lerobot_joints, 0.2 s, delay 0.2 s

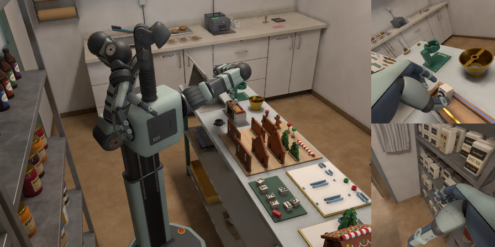R joints 166 -20 -65 66 -75 -47 123, 482 -285 624, 60 29 -74, 26 -95 -16, 81, tips 13 -10 103, 18 89 104, 3 90 105, -11 90 102. L joints 135 73 -115 100 -54 35 62, -132 702 124, 29 35 -89, 72 -69 -4, 23, tips 13 -15 105, 13 -64 106, 5 -37 62, -8 -34 56. Torso joints 821. Base. Camera 1103 -620 1048, -68 52 -53, 63 77 -6
{"right_j1.pos": 165.7, "right_j2.pos": -19.6, "right_j3.pos": -65.3, "right_j4.pos": 66.2, "right_j5.pos": -74.5, "right_j6.pos": -47.1, "right_j7.pos": 123.2, "right_grip.pos": 100, "right_thumb_x.pos": 12.5, "right_thumb_y.pos": -10.3, "right_thumb_z.pos": 103.3, "right_index_x.pos": 17.8, "right_index_y.pos": 89.0, "right_index_z.pos": 104.3, "right_middle_x.pos": 3.3, "right_middle_y.pos": 89.6, "right_middle_z.pos": 105.3, "right_ring_x.pos": -10.6, "right_ring_y.pos": 89.9, "right_ring_z.pos": 102.2, "left_j1.pos": 134.8, "left_j2.pos": 73.0, "left_j3.pos": -115.4, "left_j4.pos": 100.1, "left_j5.pos": -53.5, "left_j6.pos": 35.1, "left_j7.pos": 61.8, "left_grip.pos": 28, "left_thumb_x.pos": 12.8, "left_thumb_y.pos": -15.0, "left_thumb_z.pos": 104.7, "left_index_x.pos": 12.8, "left_index_y.pos": -64.1, "left_index_z.pos": 105.5, "left_middle_x.pos": 5.3, "left_middle_y.pos": -36.6, "left_middle_z.pos": 62.5, "left_ring_x.pos": -8.3, "left_ring_y.pos": -33.8, "left_ring_z.pos": 56.0, "t1.pos": 821.2, "forward.pos": 0.0, "left.pos": 0.0, "turn_left.pos": 0.0}

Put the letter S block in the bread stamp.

{"right_j1.pos": 165.7, "right_j2.pos": -19.7, "right_j3.pos": -65.4, "right_j4.pos": 66.4, "right_j5.pos": -74.5, "right_j6.pos": -47.0, "right_j7.pos": 123.1, "right_grip.pos": 100, "right_thumb_x.pos": 12.5, "right_thumb_y.pos": -10.3, "right_thumb_z.pos": 103.3, "right_index_x.pos": 17.8, "right_index_y.pos": 89.0, "right_index_z.pos": 104.3, "right_middle_x.pos": 3.3, "right_middle_y.pos": 89.6, "right_middle_z.pos": 105.3, "right_ring_x.pos": -10.6, "right_ring_y.pos": 89.9, "right_ring_z.pos": 102.2, "left_j1.pos": 140.1, "left_j2.pos": 69.2, "left_j3.pos": -111.1, "left_j4.pos": 106.2, "left_j5.pos": -37.7, "left_j6.pos": 38.6, "left_j7.pos": 78.0, "left_grip.pos": 29, "left_thumb_x.pos": 12.9, "left_thumb_y.pos": -14.8, "left_thumb_z.pos": 104.7, "left_index_x.pos": 12.8, "left_index_y.pos": -64.3, "left_index_z.pos": 105.5, "left_middle_x.pos": 5.3, "left_middle_y.pos": -36.5, "left_middle_z.pos": 63.2, "left_ring_x.pos": -8.3, "left_ring_y.pos": -33.8, "left_ring_z.pos": 56.3, "t1.pos": 821.7, "forward.pos": 0.1, "left.pos": 0.0, "turn_left.pos": 0.0}
